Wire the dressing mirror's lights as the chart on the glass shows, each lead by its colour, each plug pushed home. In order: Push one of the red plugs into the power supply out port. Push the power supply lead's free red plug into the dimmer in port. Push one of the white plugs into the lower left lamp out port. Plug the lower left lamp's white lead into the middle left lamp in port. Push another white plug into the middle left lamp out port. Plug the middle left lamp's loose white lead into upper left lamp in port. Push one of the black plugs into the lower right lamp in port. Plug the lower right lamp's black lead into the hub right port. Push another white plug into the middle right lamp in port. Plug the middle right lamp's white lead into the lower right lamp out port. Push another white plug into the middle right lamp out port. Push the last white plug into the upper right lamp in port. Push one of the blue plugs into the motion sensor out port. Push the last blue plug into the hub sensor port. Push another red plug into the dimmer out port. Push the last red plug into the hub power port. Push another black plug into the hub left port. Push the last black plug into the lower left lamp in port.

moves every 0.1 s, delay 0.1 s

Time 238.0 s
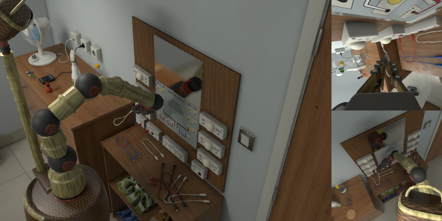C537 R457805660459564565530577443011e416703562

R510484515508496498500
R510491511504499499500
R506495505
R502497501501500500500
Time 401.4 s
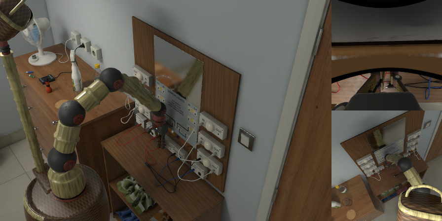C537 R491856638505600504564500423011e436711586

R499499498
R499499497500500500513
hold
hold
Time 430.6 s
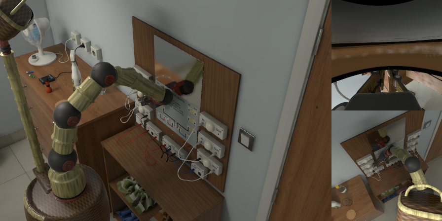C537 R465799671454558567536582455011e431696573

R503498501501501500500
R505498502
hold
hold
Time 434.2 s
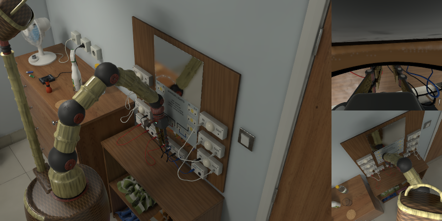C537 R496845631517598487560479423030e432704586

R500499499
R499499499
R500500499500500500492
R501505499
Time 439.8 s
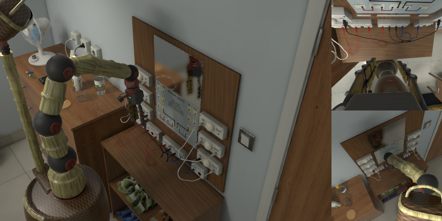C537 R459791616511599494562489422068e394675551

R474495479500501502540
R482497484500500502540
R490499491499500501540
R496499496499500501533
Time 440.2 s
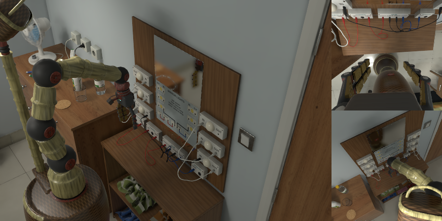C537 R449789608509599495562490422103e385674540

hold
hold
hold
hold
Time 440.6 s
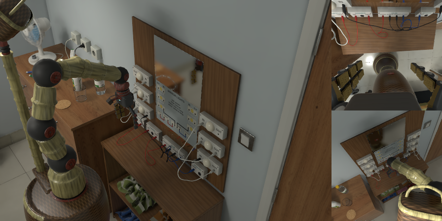C537 R449789608509599494562490422132e385674540

R500498497
hold
hold
R500498498
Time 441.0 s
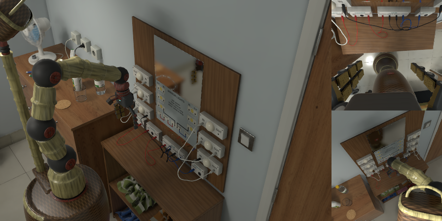C537 R449789608509599494562490422132e385674540

hold
hold
hold
hold
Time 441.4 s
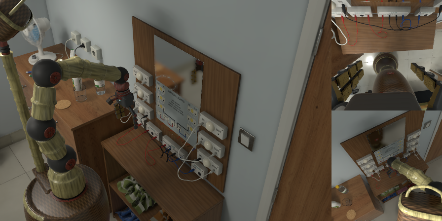C537 R449789608509599494562490422132e385674540

hold
hold
hold
hold
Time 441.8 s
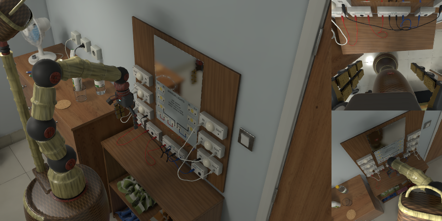C537 R449789608509599494562490422132e385674540

done
